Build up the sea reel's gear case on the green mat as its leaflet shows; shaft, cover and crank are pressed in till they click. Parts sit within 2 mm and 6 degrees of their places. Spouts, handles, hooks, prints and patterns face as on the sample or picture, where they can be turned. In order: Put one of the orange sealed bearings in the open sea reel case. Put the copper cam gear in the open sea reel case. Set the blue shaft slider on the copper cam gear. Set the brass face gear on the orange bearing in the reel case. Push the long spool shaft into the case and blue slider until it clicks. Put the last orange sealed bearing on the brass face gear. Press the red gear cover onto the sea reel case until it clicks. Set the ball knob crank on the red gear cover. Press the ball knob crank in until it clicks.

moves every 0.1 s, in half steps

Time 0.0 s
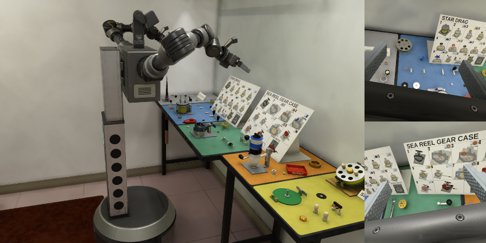C520 R577553600573550546548509413110e497520512 L493547788587549510514496401110e367515781

R496500499 L496502501500500500460
L497508505498498499460
L498516514492494498460
L503532530484488498460
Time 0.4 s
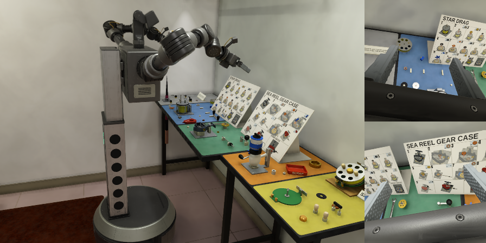C520 R577553600573550546548509413110e497520512 L493548789587549510515494401079e367516781

L507548545476482498460
L511560553470478496470
L513566551466476495500
L516572550466476495500
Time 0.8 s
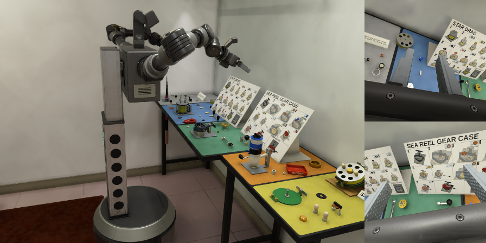C520 R577553601573550546548509413110e497521512 L495558798586549513527476407034e370522787

L520584551469478500500
L525598546468478504500
L530610541467478506500
L536616528467478508500
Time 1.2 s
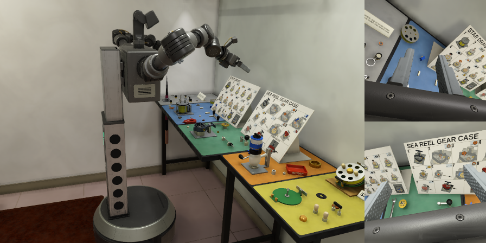C520 R577553600573550546548509413110e497521512 L501577807583554514542455421034e377530795

R496500499 L539622519470480511500
L542622505474482514500
L542622497475482516500
L543620487478484519500
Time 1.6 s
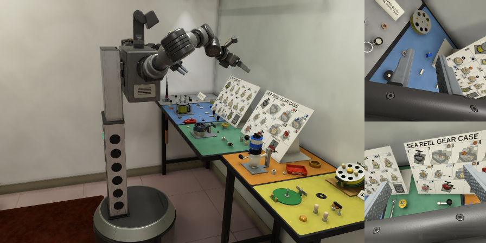C520 R577553600573550546548509413110e497521512 L510600808576564513556447436034e391547805

L544622481484486521500
L544620474490490522500
L548618469493490525500
L549610465501490527500
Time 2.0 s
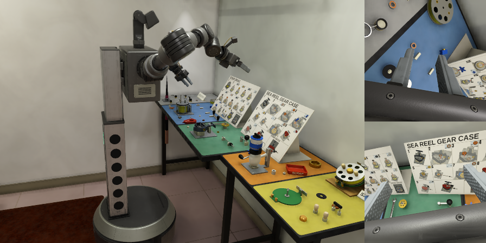C520 R577553601573550546548509413110e497521512 L519623804564575513568452445034e410576808

L551608464506492531500e646584481
R497502497 L547592471517494531500e642544480
L544572483527494530500e640514479
L540548498535496524500e624502477
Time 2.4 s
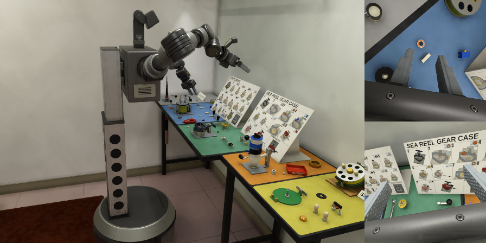C520 R577553600573550546548509413110e497521512 L528639799549584523577470444034e435587805

L536528512539496519500e608496477
L532518521540498515500e591490479
L527514524543498511500e582484478
L519524522533500509500e558490482
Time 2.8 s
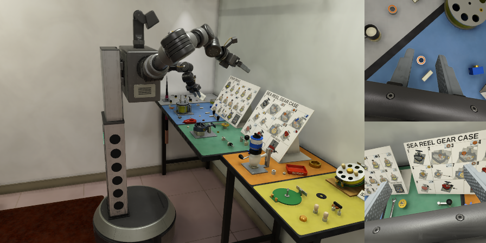C520 R577553600573550546548509413110e497521512 L535643802540580545580494440034e452585801

L513538514518500503500e532496488
L504542507506500502500e514502493
L499530502
L496514499
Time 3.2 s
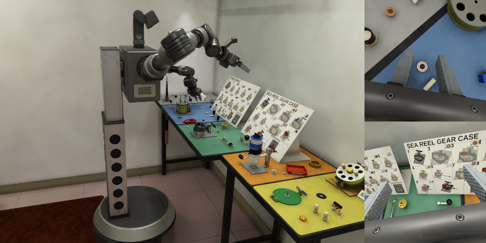C520 R577553600573550546548509413110e497521512 L537650804539577551580500440034e456584800

L496506499
hold
hold
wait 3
L497500497
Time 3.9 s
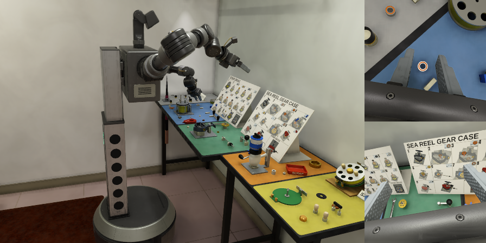C520 R577553600573550546548509413110e497521512 L537650804539577551580500440034e455584800

L495500497
hold
hold
hold
L498510499
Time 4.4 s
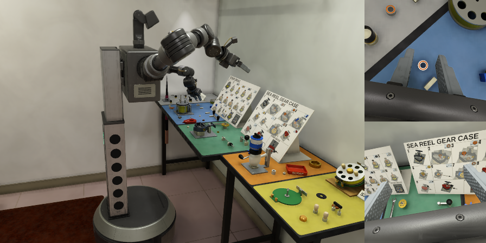C520 R577553600573550546548509413110e497521512 L536650804539577551580500440034e455584800

L501520498
L499528498
L499528498
L497526497
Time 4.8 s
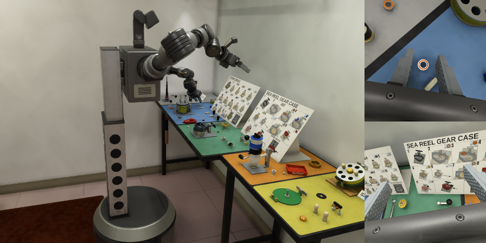C520 R577553600573550546548509413110e497521512 L537654804539577551580500440034e455586800

L499520498
L498516499
L498512499
hold
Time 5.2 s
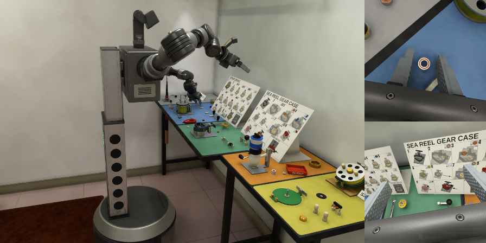C520 R577553600573550546548509413110e497521512 L537658804539577551580500440034e455588799

hold
hold
L496500499501500498466
hold
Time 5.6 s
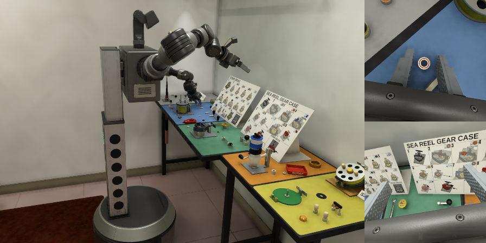C520 R577553600573550546548509413110e497521512 L537658804539576551580500440030e455588799

hold
hold
hold
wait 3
L498488499
